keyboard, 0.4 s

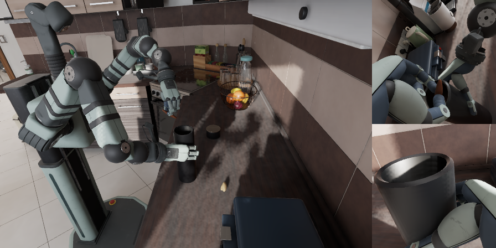R -31 447 603, 27 53 80, 95 -1 -31, 66, tips 13 -5 105, 19 73 106, 3 75 106, -10 73 102. L -82 321 629, -8 99 -10, -41 6 91, 1, tips 14 -29 90, 16 -47 91, 5 -37 55, -9 -35 50. Camera 1431, -4 50 87, 100 7 0

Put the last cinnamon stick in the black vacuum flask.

R> x15 L> d31 r2 s31 k1 q8 j7 x1
